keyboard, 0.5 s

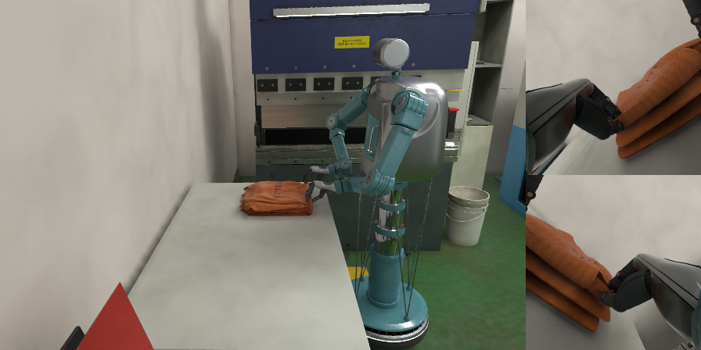R 204 740 1879, -64 77 2, -77 -64 3, 3, tips 24 29 125, 21 49 125, 4 44 124. L 195 740 1677, -64 76 3, 76 64 -3, 2, tips 12 -29 124, 21 -46 124, 4 -47 126. Base. Camera 811, -1 34 94, 100 3 0

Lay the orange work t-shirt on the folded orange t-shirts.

R> d2 f2 x3 L> d2 f2 x2
